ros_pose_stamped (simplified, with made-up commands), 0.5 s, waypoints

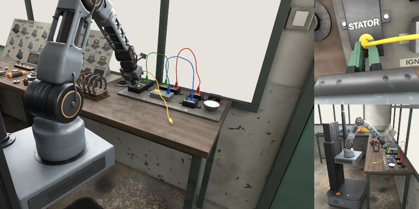R 540 153 65, 50 12 -86, 22 -97 -1, 11. Base. Camera -188 -544 425, 72 54 -43, 63 -78 7
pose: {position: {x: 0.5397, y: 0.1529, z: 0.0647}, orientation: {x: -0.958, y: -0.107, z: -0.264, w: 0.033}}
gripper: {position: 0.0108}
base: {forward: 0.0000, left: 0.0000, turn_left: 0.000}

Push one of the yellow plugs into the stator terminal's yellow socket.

pose: {position: {x: 0.5397, y: 0.1529, z: 0.0447}, orientation: {x: -0.961, y: -0.106, z: -0.252, w: 0.036}}
gripper: {position: 0.0000}
